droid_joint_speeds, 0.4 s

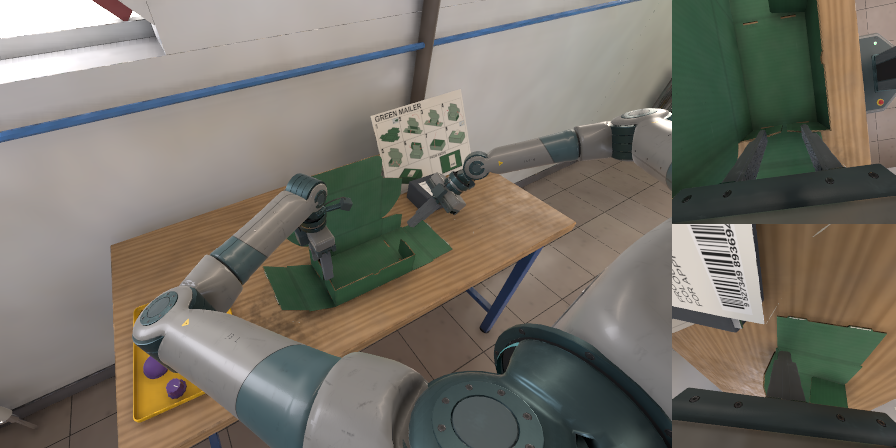R joints 71 53 -100 96 -83 33 -53, 632 -220 39, 24 56 -80, -97 16 -18, 0. L joints 63 32 -73 101 70 -91 -27, 588 128 87, 1 -8 -100, -100 3 -1, 63. Torso joints 771. Base. Camera 91 336 762, 64 -33 -70, -48 -88 -3

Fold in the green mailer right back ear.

[0.02, -0.19, 0.00, -0.23, 0.01, -0.07, 0.00, 1.00, 0.00, 0.00, 0.00, 0.00, 0.00, 0.00, 0.00, 0.48, 0.001, 0.000, 0.000, 0.000]
